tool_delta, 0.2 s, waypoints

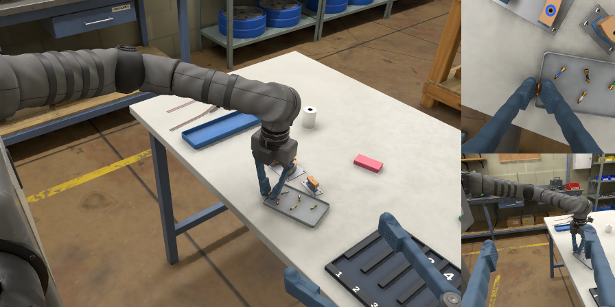R 129 378 307, -49 7 87, 86 -9 50, 124. L 100 700 762, 0 100 0, 81 0 -59, 8. Camera 720, 0 61 79, 100 0 0

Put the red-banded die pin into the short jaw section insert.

R500500500500500500500 L513501500500494500501
